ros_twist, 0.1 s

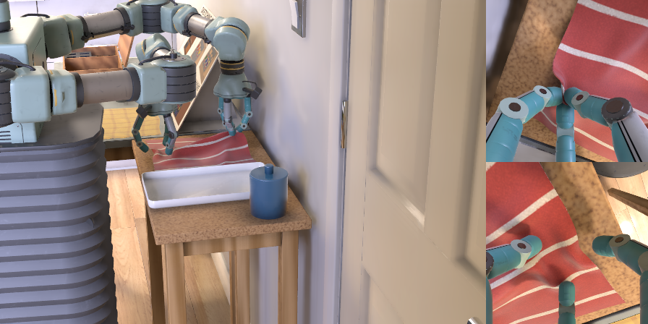R 353 195 24, 0 0 -100, -57 82 0, 55, tips 0 -36 147, 31 18 146, -31 18 146. L 539 207 54, 0 0 -100, -43 -90 0, 0, tips 0 5 147, 7 -7 148, -7 -6 143. Base. Camera 344 -1715 732, 10 92 -37, 99 -12 -1

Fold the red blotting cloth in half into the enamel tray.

right_twist: {linear: {x: 0.001, y: -0.002, z: -0.021}, angular: {x: 0.00, y: 0.00, z: 0.00}}
right_gripper: {position: 0.056}
right_thumb: {thumb_x: 0.000, thumb_y: 0.000, thumb_z: 0.000}
right_index: {index_x: 0.000, index_y: 0.000, index_z: 0.000}
right_middle: {middle_x: 0.000, middle_y: 0.000, middle_z: 0.000}
left_twist: {linear: {x: 0.000, y: 0.000, z: 0.000}, angular: {x: 0.00, y: 0.00, z: 0.00}}
left_gripper: {position: 0.039}
left_thumb: {thumb_x: 0.000, thumb_y: 0.000, thumb_z: 0.000}
left_index: {index_x: 0.000, index_y: 0.000, index_z: 0.000}
left_middle: {middle_x: 0.000, middle_y: 0.000, middle_z: 0.000}
cmd_vel: {linear: {x: 0.000, y: 0.000}, angular: {z: 0.00}}
